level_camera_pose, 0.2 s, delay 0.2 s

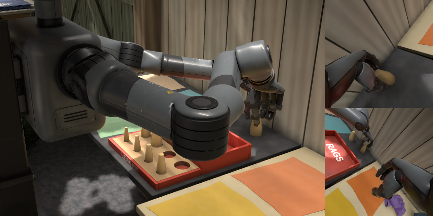R 265 486 1052, 0 100 0, 63 0 78, 34, tips 17 21 124, 26 72 125, 6 72 125, -13 40 67. L 341 643 1415, -1 100 1, -98 -1 -20, 51, tips 17 -13 124, 27 -81 125, 6 -80 124, -13 -40 66. Base. Camera 722, 0 40 92, 100 0 0
R566621513500600500563500578034t500500500i500500500m500500500r500500500 L585661604499600501402499480051t500500500i500500500m500500500r500500500 B500500500

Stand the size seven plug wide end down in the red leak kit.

Rt499499500 L585664604499600502402499480051r500500499
